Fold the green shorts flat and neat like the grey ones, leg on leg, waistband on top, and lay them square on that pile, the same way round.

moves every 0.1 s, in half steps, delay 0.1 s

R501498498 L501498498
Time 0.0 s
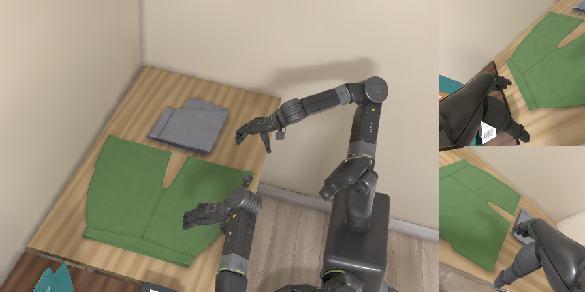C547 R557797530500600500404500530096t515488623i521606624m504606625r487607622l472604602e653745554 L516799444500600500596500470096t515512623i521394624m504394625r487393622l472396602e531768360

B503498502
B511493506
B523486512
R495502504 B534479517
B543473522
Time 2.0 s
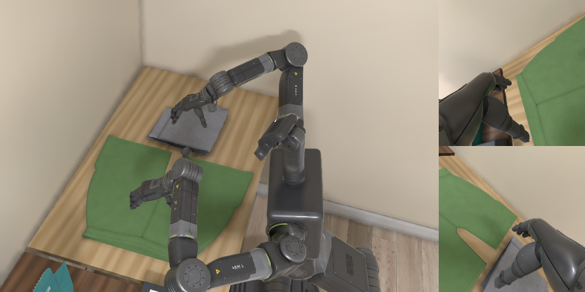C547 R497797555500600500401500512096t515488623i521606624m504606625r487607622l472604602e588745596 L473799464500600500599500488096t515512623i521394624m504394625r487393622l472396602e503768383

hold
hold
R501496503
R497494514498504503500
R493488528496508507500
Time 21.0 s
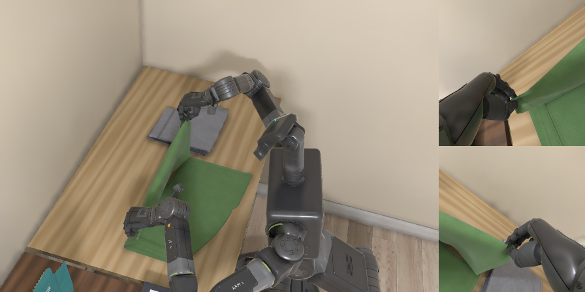C547 R495793556486599504405486527000t514549620i524558626m505559627r488550621l472551609e561788606 L461821454487599504595514473000t518452621i521439626m504448623r488449622l472447609e509786368

hold
hold
hold
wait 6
R500498500 L501498498
R498498499 L499498497 B499501499
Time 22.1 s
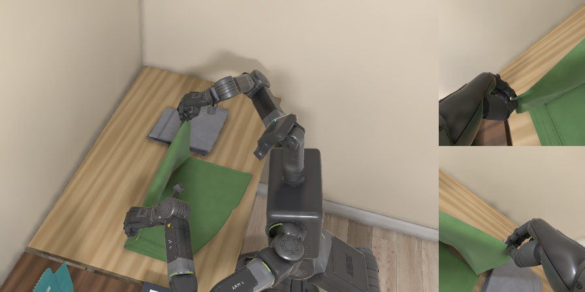C547 R495793556486599504405486527000t514549620i524558626m505559627r488550621l472551609e561788606 L461821454487599504595514473000t518452621i521439626m504448623r488449622l472447609e509786368

R496496500 L497498498 B498501498
R494496499500498500500 L497498498 B497502498
R491496500 L497498498500498500500 B496502497
R489498499 L495498497 B495503496
R487496499502498501500 L492498498500498500500 B494503496
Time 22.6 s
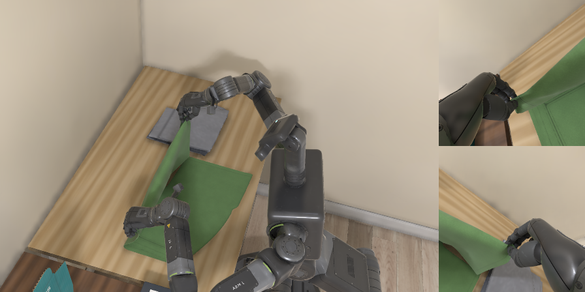C547 R495793556487599504405486527000t514549620i524558626m505559627r488550621l472551609e563788604 L461821454487599504595514473000t518452621i521439626m504448623r488449622l472447609e509786368

R484496500 L490498497500498500500 B493503496
R481496501500498500500 L488498498 B493504495
R478498502500498500500 L488496498499496502500 B492505494
R477498501500496500500 L486498497 B491505493
R474498501 L486498497502496501500 B490505492
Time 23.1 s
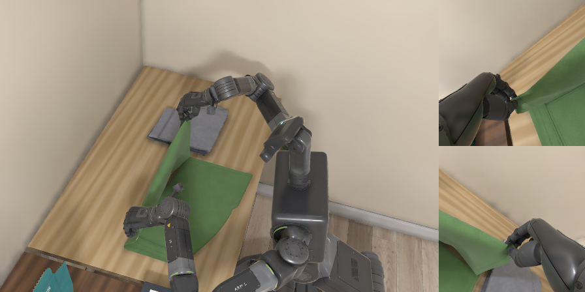C547 R495793556487599505405486527000t514549620i524558626m505559627r488550621l472551609e565788602 L461821454487599503595514473000t518452621i521439626m504448623r488449622l472447609e510786368

R474496501499496502500 L484496496502496501500 B490506492
R471496502 L483496497500496500500 B489506492
R468496500500496500500 L481498496500496500500 B488507491
R467496502502496501500 L481498496500496500500 B488507491
R467496502502496501500e482496492 L480498495 B488507490
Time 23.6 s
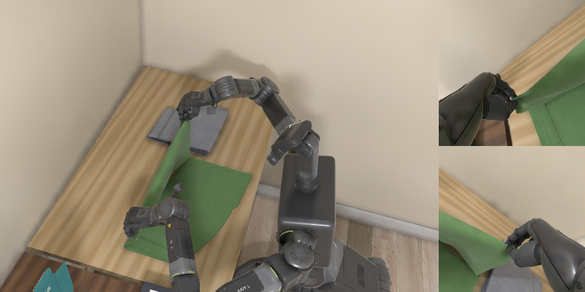C547 R495793556487599504405486526000t514549620i524558626m505559627r488550621l472551609e570789598 L461821454487599504595514474000t518452621i521439626m504448623r488449622l472447609e511787368

R465498501500496500500 L477498496499496502500 B487507490
R461498503499496502500 L476498498499494502500 B486508489
R462498502499496502500 L477496496500494500500 B486508490
R461496501502496501500 L477498496502496501500 B485508489
R461496501500496500500 L477498496502496501500 B485508489
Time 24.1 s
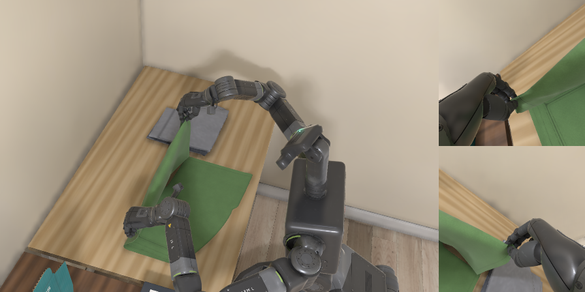C547 R495793555487599504405486527000t514549620i524558626m505559627r488550621l472551609e577789590 L461821454487599504595514473000t518452621i521439626m504448623r488449622l472447609e513787369

R460496502499494502500 L477498496500494500500e495494509 B485509489
R460496502499494502500 L477496496 B485509489
R457498503502496501500 L473498494500496500500 B485509488
R458494501502496501500 L475496495499494502500 B485508488
R460496502502496501500 L474498497499494502500 B485508488
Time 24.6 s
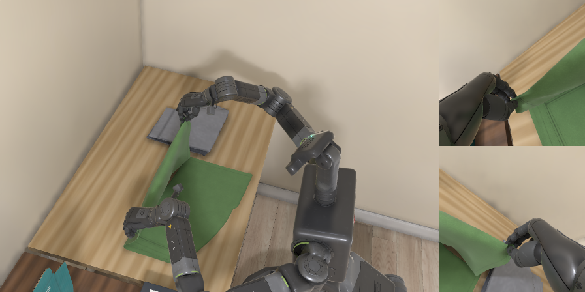C547 R495793555487599504405486526000t514549620i524558626m505559627r488550621l472551609e582790584 L461821453487599504595514473000t518452621i521439626m504448623r488449622l472447609e515786369

R460498502499494502500e476494486 L476498498500494500500 B484509489
R460498502 L475498495 B485509489
R461496501500496500500 L476496493502496501500 B485508489
R458496501502496501500 L475500495500494500500 B485508488
R460496502502494501500 L476498498499494502500 B485508489
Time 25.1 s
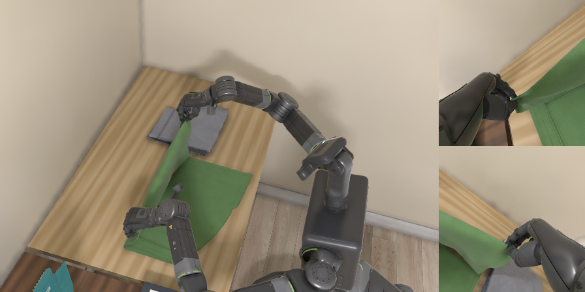C547 R495794555487599504405486526000t514549620i524558626m505559627r488550621l472551609e587789575 L461821453487599504595514473000t518452621i521439626m504448623r488449622l472447609e517786370

R461496503 L479496497499496502500 B486508489
R462498502499496502500 L478496494502496501500 B486508490
R464498503499496502500 L479498497502496501500 B487508490
R467496502500496500500 L479498497500496500500 B487508490
R467496502502496501500 L480496498500496500500 B488507490
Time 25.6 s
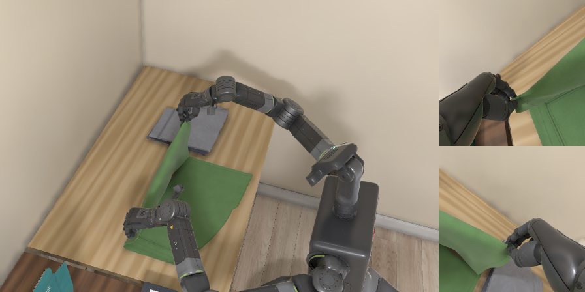C547 R495793555486599504405486526000t514549621i524558626m505559627r488550621l472551609e591788566 L461821453486599504595514473000t518452621i521439626m504448623r488449622l472447609e519787370

R467498502502496501500 L481496496500496500500 B488507491
R469496503 L483498497499496502500 B489506492
R472496500500496500500 L483498497500496500500 B489506492
R474496501 L483498497500496500500 B490505492
R477496501499498502500 L486496497 B491505493
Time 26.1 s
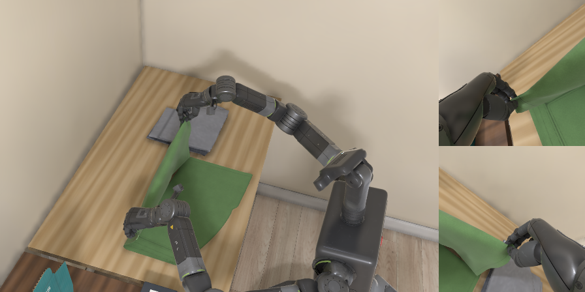C547 R495794555487599504404486526000t514549621i524558626m505559627r488550621l472551609e593786557 L461821453487599504595514474000t518452621i521439626m504448623r488449622l472447609e521787371

R478496502501498503500 L488496498499496502500 B492505494
R480498503 L488498498 B492505494
R483498502500498500500 L490498497 B493504495
R487496499500498500500 L493498496502498501500 B494503496
R488496500500498500500 L494496499 B495503496
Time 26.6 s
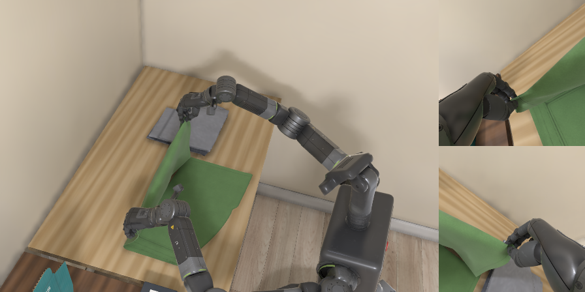C547 R495793555486599504405486526000t514549621i524558626m505559627r488550621l472551609e595785551 L461821453486599503595514473000t518452621i521439626m504448623r488449622l472447609e523787372

R490496501 L494498499500498500500 B496502496
R493496501 L497496498 B497502497
R496496500 L498498499 B497501499
R498498499502498501500
B499500500
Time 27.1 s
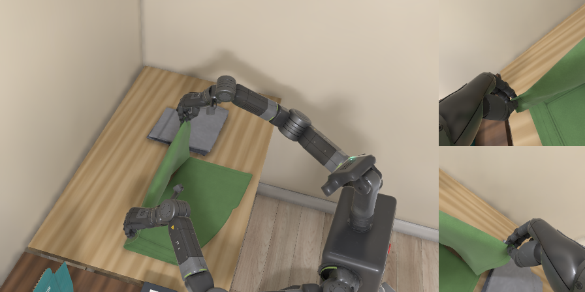C547 R495793555486599504405486526000t514549621i524558626m505559627r488550621l472551609e595784547 L461821453486599504595514474000t518452622i521439626m504448623r488449622l472447609e524787372

hold
L501498498
hold
hold
hold
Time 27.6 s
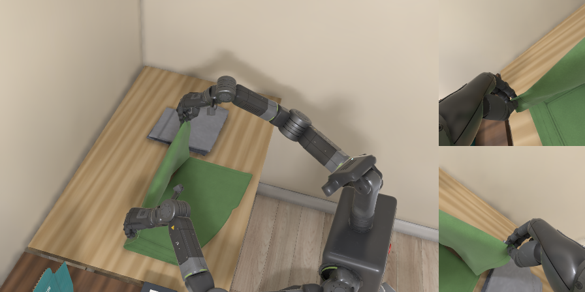C547 R495793555486599505404485526000t514549621i524558626m505559627r488550621l472551609e595784547 L461821453486599504595514474000t518452622i521439626m504448623r488449622l472447609e524787372

hold
hold
hold
hold
L503498499
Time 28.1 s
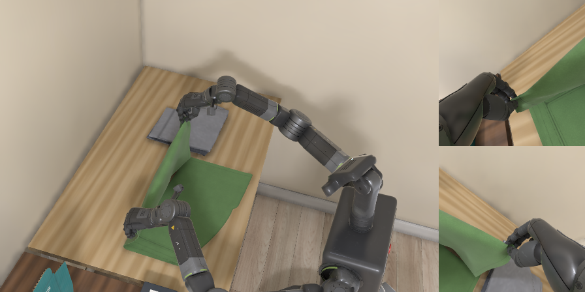C547 R495793555486599505404485526000t514549621i524558626m505559627r488550621l472551609e595784547 L461821453486599504595514474000t518452622i521439626m504448623r488449622l472447609e524787372

hold
hold
hold
hold
hold
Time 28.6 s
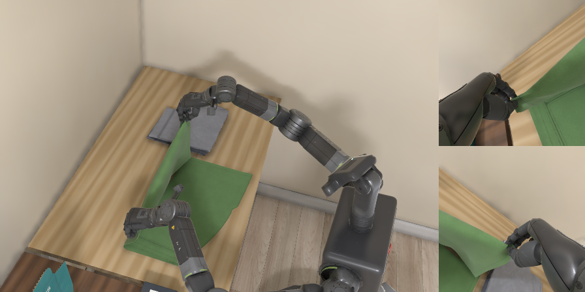C547 R495793555486599505404485526000t514549621i524558626m505559627r488550621l472551609e595784547 L461821453486599504595514474000t518452622i521439626m504448623r488449622l472447609e524787372

hold
hold
hold
hold
hold
hold
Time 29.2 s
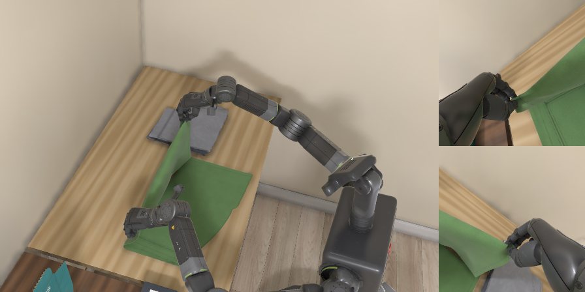C547 R495793555486599505404485526000t514549621i524558626m505559627r488550621l472551609e595784547 L461821453486599504595514474000t518452622i521439626m504448623r488449622l472447609e524787372

hold
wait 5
R511500497501500503500 L506498497501500503500
R520502493 L511498497
R530504492500500504500 L516500495502500505500
R533504491502500505500 L516500495502500505500
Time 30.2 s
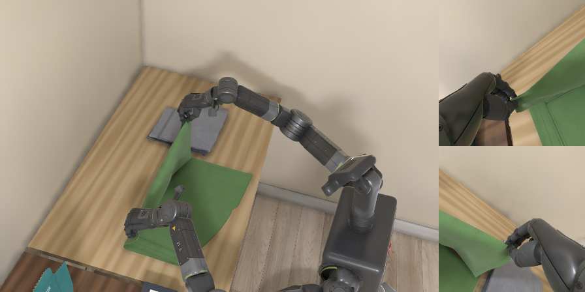C547 R496794554485599505405484526000t514549621i524558626m505559627r488550621l472551609e597786549 L462821453485599504595515474000t518452621i521439626m504448623r488449622l472447609e524787371

R535508490502500505500 L517502494502500505500
R536508489502500505500 L519502495502500505500
R538512489501500507500 L522504494502500505500
R539514488501500507500 L522504494503500506500
R542516487501500507500 L522506494502500508500
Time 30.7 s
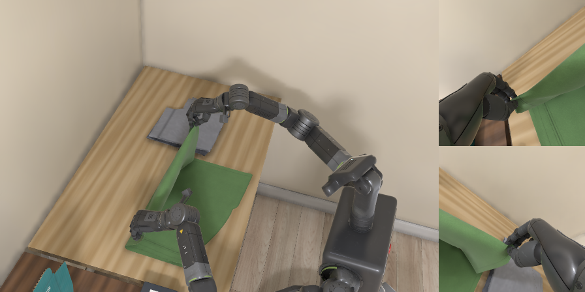C547 R506797552479598507406478526000t514549621i524558626m505559627r488550621l472551609e608793557 L467822452480598505594521474000t518452621i521439626m504448623r488449622l472447609e525789366

R545518486501500507500 L524508495502498508500
R545520486501500507500 L525508493502498508500
R545522486501498507500 L525510493502500508500
R547526486501498507500 L526512492502500508500
R549530486502500508500e556518518 L527514492502500508500
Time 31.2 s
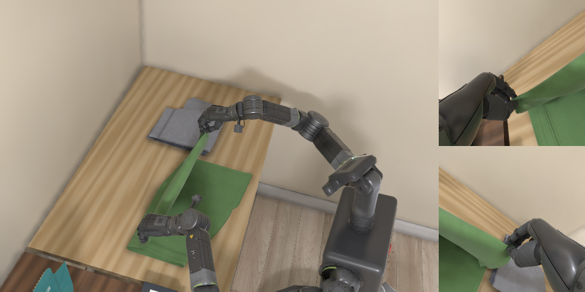C547 R515802549473596507407472525000t514549621i524558626m505559627r488550621l472551609e618798561 L472825451473596507593528475000t518452621i521439626m504448623r488449622l472447609e525791363

R550534485502500508500e560516516 L529516493502500508500e503508486
R550536485502500508500 L529518493502500508500
R550538485502500508500 L527518492502500508500
R547542486502500508500 L527522492502500508500
R544544488502500508500 L526522492502500508500
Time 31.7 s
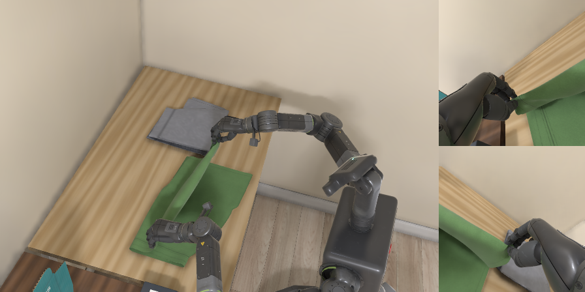C547 R527811546465593509410464525000t514549620i524558626m505559627r488550621l472551609e634803565 L478829449466594509590535476000t518452621i521439626m504448623r488449622l472447609e526794359

R541544489502500508500 L523520492502500508500
R536542489502500508500 L520518493502500508500
R534542489502500505500 L519520495502500508500
R531542490502498505500 L517520494502500505500
R528540491502498505500 L517518494502500505500
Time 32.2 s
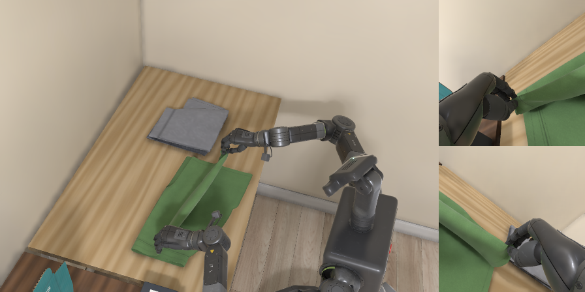C547 R537823543459591511413458524000t514549620i524558626m505559627r488550621l472551609e648806566 L483835448459591511587542476000t518452621i521439626m504448623r488449622l472447609e528798357

R526540492502500505500 L515514495502500505500
R523540492502500505500 L515516495502500505500
R521538491 L512516495502500505500e501506498
R520536493501500503500 L512516495502500505500
R517534494502500505500 L509514496502500505500
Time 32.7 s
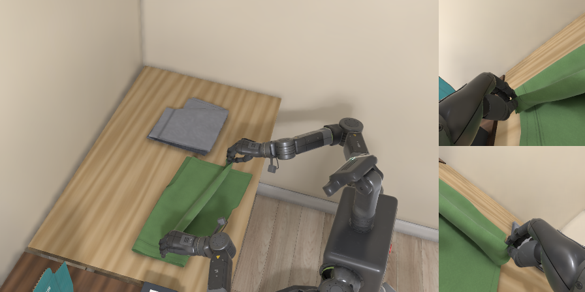C547 R543833541455588512415453523000t514549620i524558626m505559627r488550621l472551609e656807565 L487840447455589512585546477000t518452621i521439626m504448623r488449622l472447609e528802356

R514532496 L509514496
R512528495501500503500 L506510497501500503500
R509524496501500503500 L506508497501500503500
R506514497
hold
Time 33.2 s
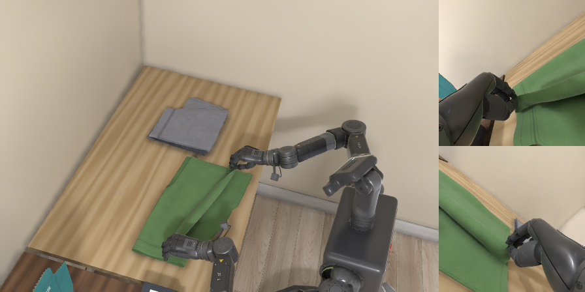C547 R546842540452587513416450523000t514549620i524558626m505559627r488550621l472551609e660809565 L488843447452587513584550477000t518452621i521439626m504448623r488449622l472447609e529804355

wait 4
L502496497
hold
hold
hold
R495488502 L497494498
R486476504499500497500e482492504 L493488501501500498500
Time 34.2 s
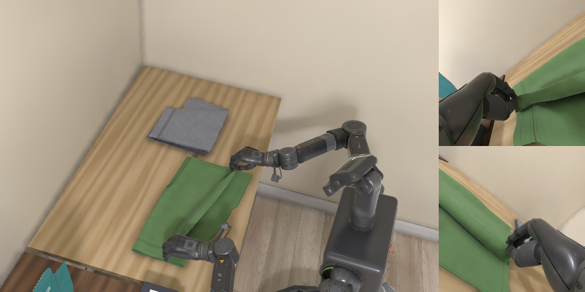C547 R546842540452587513416450523000t514549620i524558626m505559627r488550621l472551609e661809564 L489843446452587513584550477000t518452621i521439626m504448623r488449622l472447609e529804355

R479466504500500496500 L490484501500500496500
R476462505500500496500 L490482501
R473460508498502495500 L489480503498500495500
R470456508498502495500 L487478502
R467456509498500495500 L485478503498498495500
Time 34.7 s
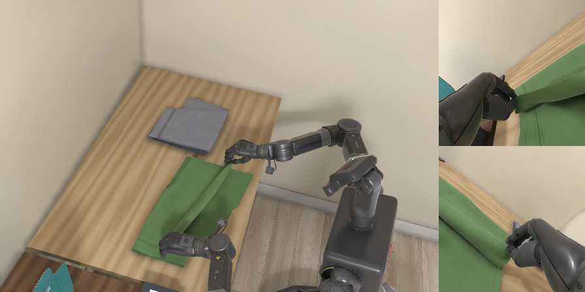C547 R540834542455589512415454524000t514549620i524558626m505559627r488550621l472551609e655808565 L486839447455589512585546477000t518452621i521439626m504448623r488449622l472447609e528802355

R465454510498500495500 L483478502498498495500
R462450511498500495500 L482476504499500493500
R460448510499500493500 L482476504499500493500
R457446510498500492500 L481472505499500493500
R452446512498500492500 L478472506498500492500e494476515
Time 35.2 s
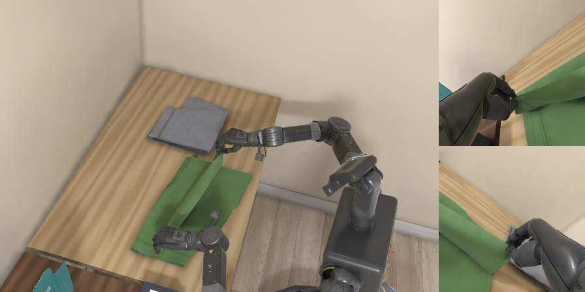C547 R530823545461591511412459524000t514549620i524558626m505559627r488550621l472551609e643807566 L481834448460591511588541477000t518452621i521439626m504448623r488449622l472447609e527799357

R451444514498500492500 L476472505496500491500e494474515
R448444514499500490500 L475470504498500492500e495476513
R446444513499500490500 L474472506499500490500
R445446512498500492500 L474474506499500490500
R444450514498500492500 L474476506497500489500
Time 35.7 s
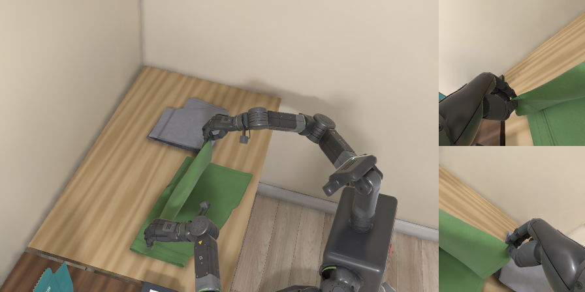C547 R517809549469595509409468525000t514549620i524558626m505559627r488550621l472551609e625802563 L475828450468594509591533476000t518452621i521439626m504448623r488449622l472447609e526793360

R445454515498500492500 L476478505498500492500
R448458514498502492500e437462473 L478480506498500492500
R448462514499502493500r500499500 L479482504499500493500
R448464514498500495500 L479484504498500495500
R449468513500500496500 L479488504498500495500
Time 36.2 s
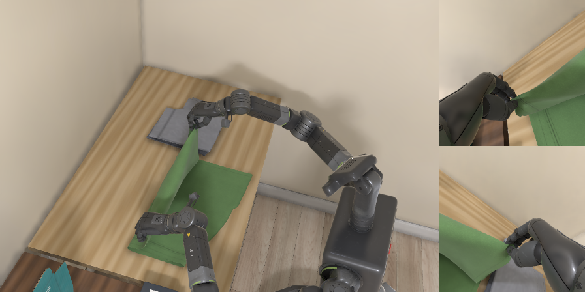C547 R503799553477597507406476526000t514549620i524558626m505559627r487549621l472551609e608794557 L469823452476597507594525475000t518452621i521439626m504448623r488449622l472447609e525790365

R454470513500500496500 L481488505498500495500
R456472512500500496500 L482488504498500495500
R459474511499500497500 L484490505498500496500
R462478511499500497500 L485492503499500497500
R466482508499502497500 L487492502499500497500
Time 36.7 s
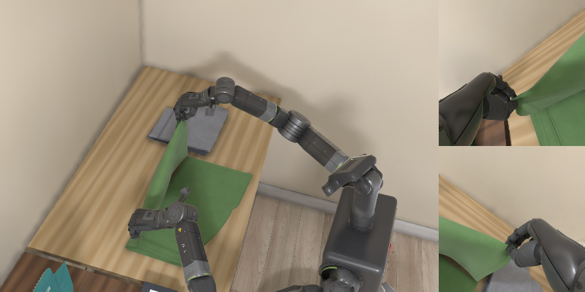C547 R490793556481598505405480526000t514549621i524558626m505559627r488549621l472551609e595785547 L464822453481598505595520475000t518452621i521439626m504448623r488449622l472447609e524788369

R471484507499502497500 L490494501500500496500
R485488503 L495494502499500497500
hold
hold
hold
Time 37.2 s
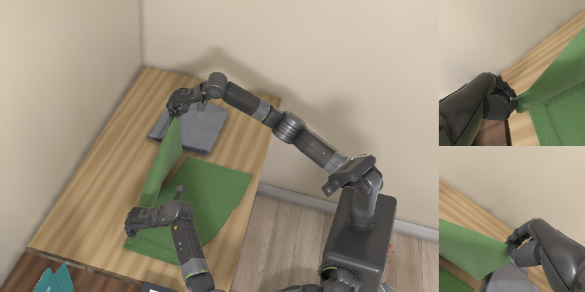C547 R485791557483598505405482526000t514549621i524558626m505559627r488549621l472551609e588779539 L462821454483598505595518475000t518452621i521439626m504448623r488449622l472447609e524787371

hold
hold
hold
R504498500
hold
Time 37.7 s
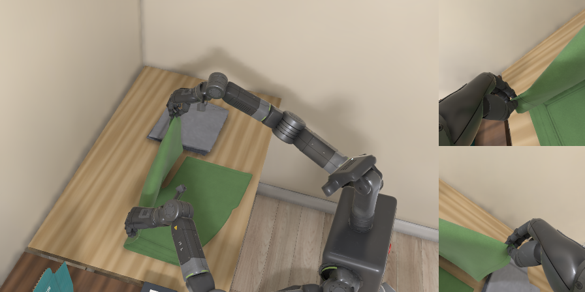C547 R485791557483598505405482526000t514549621i524558626m505559627r488549621l472551609e588779539 L462821454483598505595518475000t518452621i521439626m504448623r488449622l472447609e524787371

hold
hold
hold
hold
hold
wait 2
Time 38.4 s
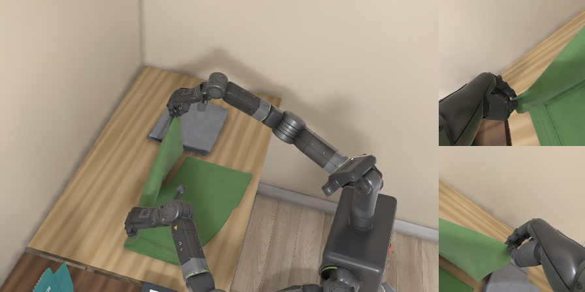C547 R485791558483598505405482526000t514549621i524558626m505559627r488549621l472551609e588780539 L462821454483598505595518475000t518452621i521439626m504448623r488449622l472447609e524787371

hold
R509498496 L508500498
R517502494 L514502496
R524506495502498501500 L516502495499500502500
R526508494501498503500 L516502495
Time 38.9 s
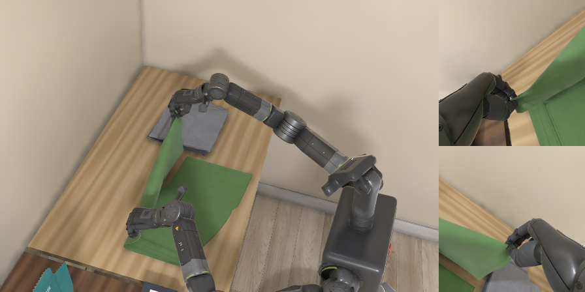C547 R487792557483598505405482526000t514549621i524558626m505559627r488549621l472551609e589781541 L463821453483598505595518475000t518452621i521439626m504448623r488449622l472447609e524788371

R527508492 L516504495501500503500
R527512492500500504500 L516506495501500503500
R530516492 L519506495502500505500e501500489
R533522491502500505500e535524531 L519506495502500505500
R534524492502500505500 L519508495502500505500
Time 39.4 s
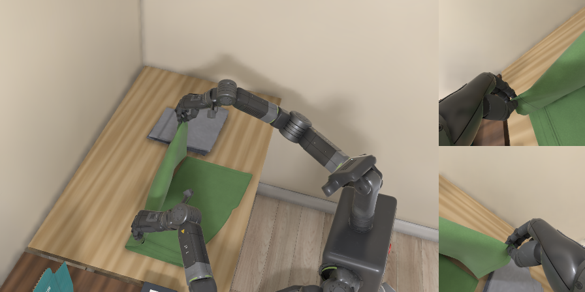C547 R494796555479598506406478525000t514549621i524558626m505559627r488549621l472551609e599789550 L467823452479598506594522475000t518452621i521439626m504448623r488449622l472447609e524788367

R535528490502500505500 L519510495502500505500
R535532490500500504500 L519512495502500505500
R535534490502500505500 L518512492502500505500
R538534489501500507500 L520512493502500505500
R541536489501500507500 L522512494502500505500
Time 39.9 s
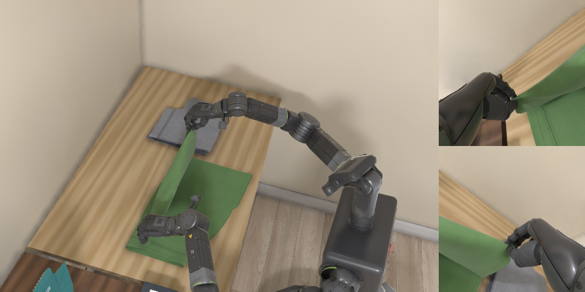C547 R502804553474596508407473525000t514549620i524558626m505559627r488549621l472551609e607795556 L471826451474596507593527475000t518452621i521439626m504448623r488449622l472447609e525790364

R541534489502500505500 L522514494502500508500
R541534489502498505500 L520514493502500508500
R541532489502498505500 L520516493502500505500
R541534489502500505500 L522514494502500505500
R541534489501500507500 L523516492502500505500
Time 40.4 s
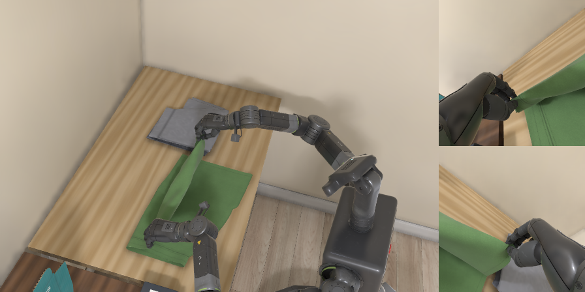C547 R513814550468594509409467524000t514549620i524558626m505559627r488549621l472551609e622804562 L477831450468594509591533476000t518452621i521439626m504448623r488449622l472447609e526794360

R542536487501500507500 L523516492502500508500
R542534487502500505500 L520516493502500508500
R542534487502500505500 L522516494501500507500
R542534487503500506500 L520516493502500505500
R542534487503500506500 L520514493502500505500e502506492
